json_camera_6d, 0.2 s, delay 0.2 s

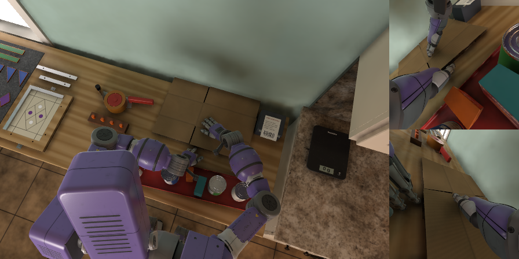R 102 46 1270, 5 39 92, -50 -78 36, 30, tips 56 104 75, 27 143 96, 5 154 102, -18 145 97. L -32 180 1201, -13 57 81, -42 71 -57, 20, tips 56 -104 74, 24 -127 113, 4 -150 106, -16 -130 110. Base. Camera 1219, 1 -34 -94
{"right": {"position": [0.102, 0.046, 1.270], "rotation": [-0.862, 0.482, -0.157, -0.504, -0.784, 0.362], "gripper": 0.030, "thumb": [0.056, 0.104, 0.075], "index": [0.027, 0.143, 0.096], "middle": [0.005, 0.154, 0.102], "ring": [-0.018, 0.145, 0.097]}, "left": {"position": [-0.032, 0.180, 1.201], "rotation": [0.899, 0.414, -0.145, -0.418, 0.708, -0.569], "gripper": 0.020, "thumb": [0.056, -0.104, 0.074], "index": [0.024, -0.127, 0.113], "middle": [0.004, -0.150, 0.106], "ring": [-0.016, -0.130, 0.110]}, "base": [0.000, 0.000, 0.000]}

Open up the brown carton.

{"right": {"position": [0.101, 0.048, 1.273], "rotation": [-0.860, 0.484, -0.164, -0.507, -0.769, 0.389], "gripper": 0.028, "thumb": [0.056, 0.104, 0.075], "index": [0.028, 0.143, 0.097], "middle": [0.005, 0.150, 0.105], "ring": [-0.017, 0.147, 0.096]}, "left": {"position": [-0.026, 0.163, 1.209], "rotation": [0.898, 0.415, -0.144, -0.425, 0.740, -0.521], "gripper": 0.020, "thumb": [0.056, -0.104, 0.074], "index": [0.024, -0.129, 0.111], "middle": [0.004, -0.154, 0.102], "ring": [-0.016, -0.130, 0.110]}, "base": [0.000, 0.000, 0.000]}
